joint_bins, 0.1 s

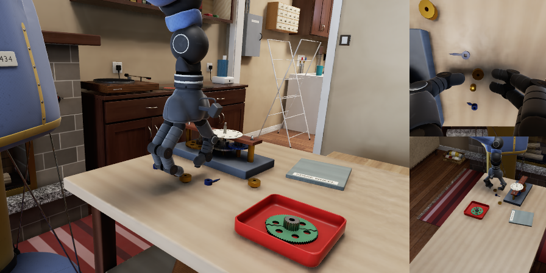R joints 119 36 -123 114 -68 15 -72, 706 -193 32, 0 0 -100, -56 -83 0, 50, tips 0 -37 160, 15 35 161, -15 35 162. Torso joints 512. Camera 846 -822 278, -15 95 -26, 98 17 4

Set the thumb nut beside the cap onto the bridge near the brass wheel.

126 128 128 128 129 127 128 68 128 129 128 128 127 128 128 127 128 128
